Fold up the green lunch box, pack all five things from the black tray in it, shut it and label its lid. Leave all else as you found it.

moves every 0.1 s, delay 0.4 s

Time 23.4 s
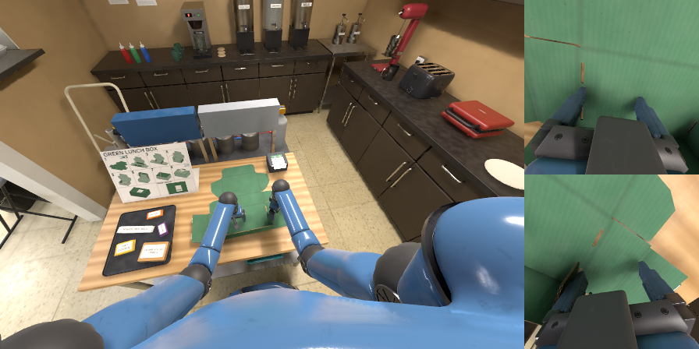C552 R521721357500600500559500580094e544653281 L465725344500600501598500519090e451651266

R495502482500518500500
R495502479499517500500
R497502479499515500500
R498501484500513500492
R492500503500510500500
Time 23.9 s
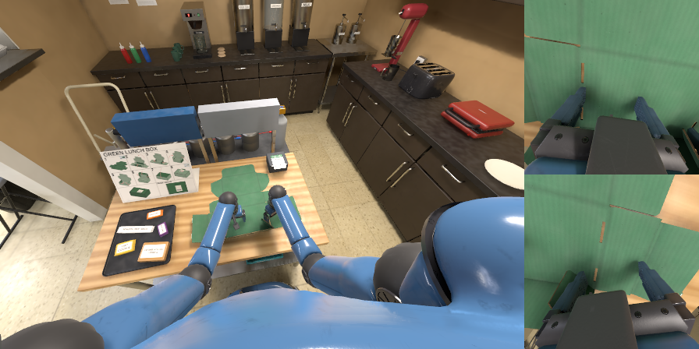C552 R517722348500600500583500555094e545654275 L465725344500600501598500519090e451651266

R484500523499508500500
R479499538499508500500
R480499545500508500500
R493498548500506502492
R508497548499503503500
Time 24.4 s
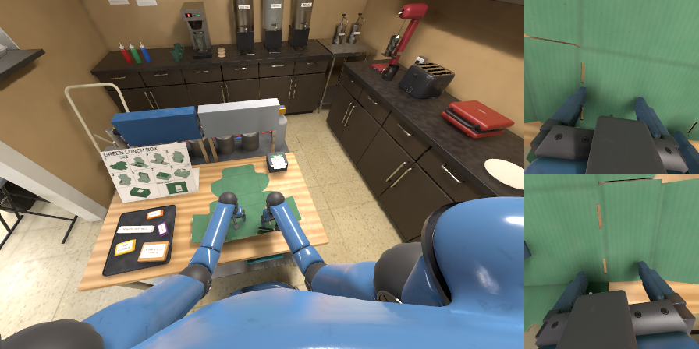C552 R514722344500600500595500532094e546656269 L464725344500600501598500519090e451651267

R518497548499501504492
R520497545500500504500
R517498536500499503492
R512498525
R506499513
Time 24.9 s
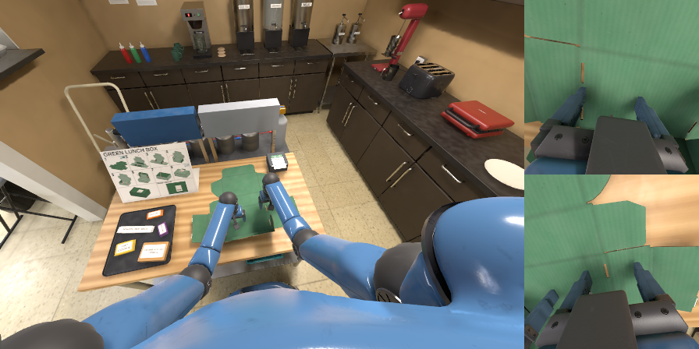C552 R511721368497600499597503522071e538648293 L465725344500600501598500519090e452651266

hold
hold
hold
hold
hold
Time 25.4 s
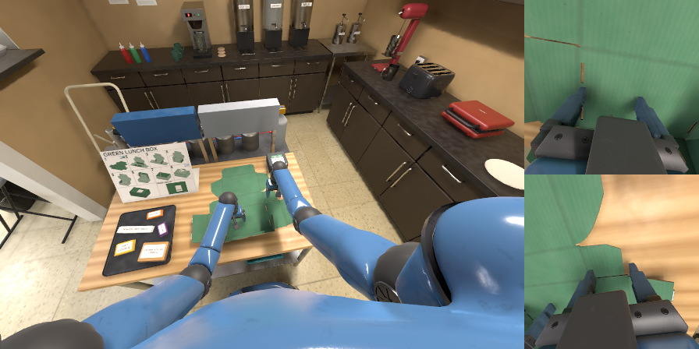C552 R517720382493600498597507523062e539639308 L465725344500600501598500519090e451651266

R500502502
hold
hold
R499501502
hold
hold
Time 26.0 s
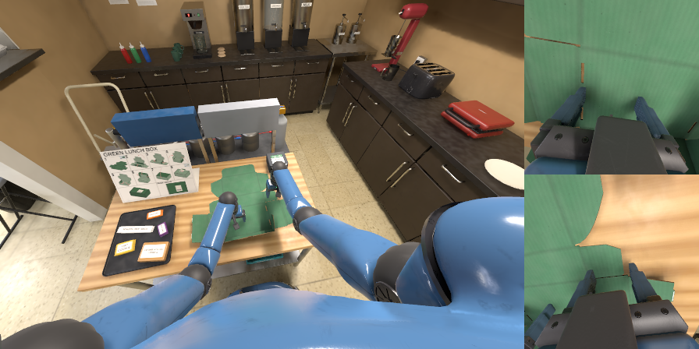C552 R517720382494600498597507523062e539639308 L465725344500600501598500519090e451651266

R499506501
R499512501
R498514501
R497512501
R495508500
R493503499500501500500
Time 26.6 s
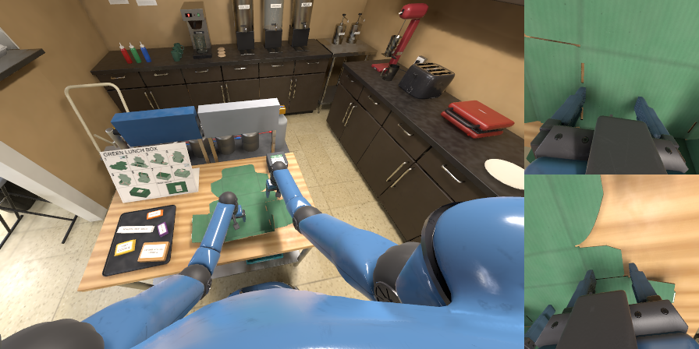C552 R517721382494600498597507523062e539638309 L465725344500600501598500519090e451651266

R490503499500500501497
R490503498
hold
R493502499499500503500
R493498499498500505500
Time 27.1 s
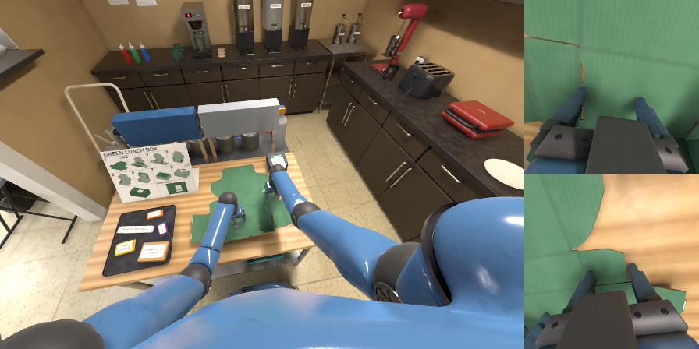C552 R515725382494600499597506522062e537636312 L464725344500600501598500519090e451651267

R493494499498500507500
R493490499498500510500
R492486498497500511500
R491485498497500509500
R491488498
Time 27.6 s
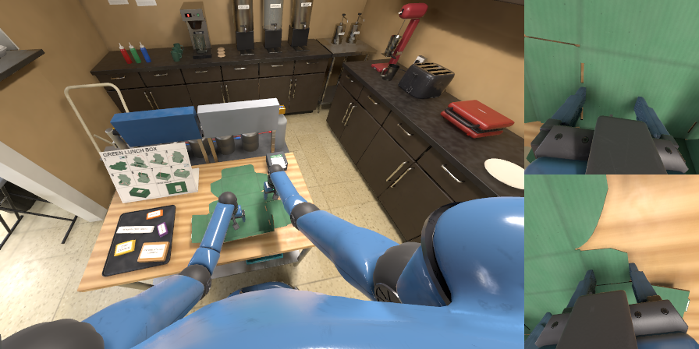C552 R514725381493600498597507522062e537636311 L464725344500600501598500520090e451651266

R500496500499500501500
R510507502500500498500
R511518503501500497500
R506524503501500497500
R500516502
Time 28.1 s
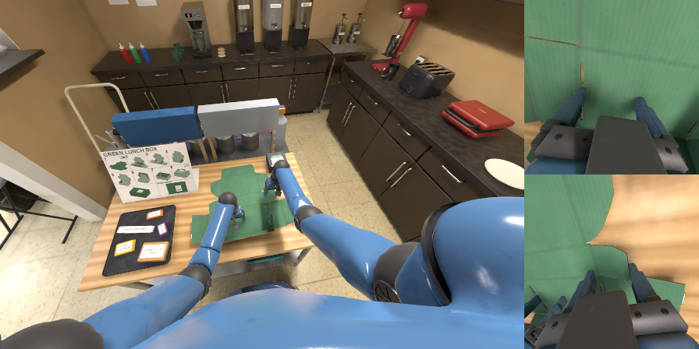C552 R513718381482598496596519522061e540639309 L464725344500600501598500520090e451651266

R496505500
R491502499500500500500
R488501498
R490498499
R493492499499500502500
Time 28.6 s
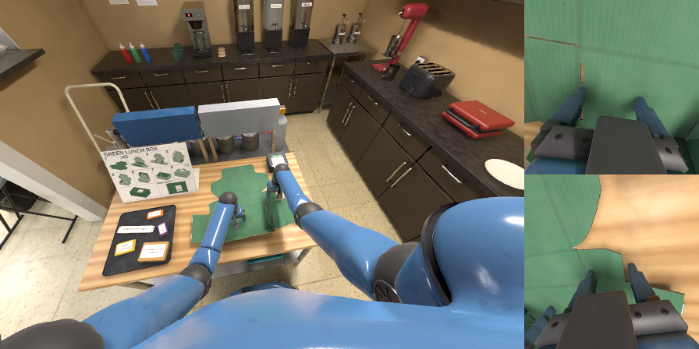C552 R517725382486599497597514522059e540636312 L465725344500600501598500520090e451651266

R492484499499500505500
R488479498498500508500
R481476497
R473476495
R465484493
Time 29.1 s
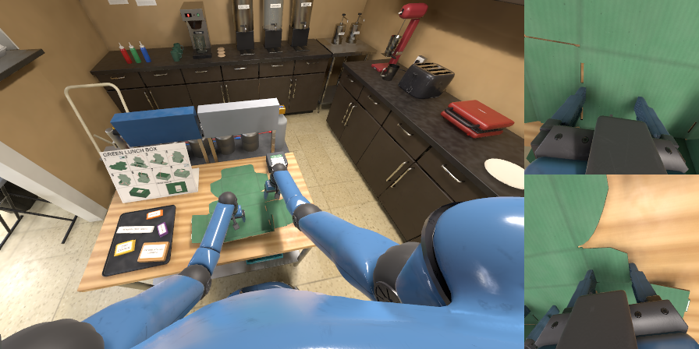C552 R514723381487599497597514522061e538637310 L464725344500600501598500520090e451651266

R461493492
R461500493
R463507494
R468517494
R473524495
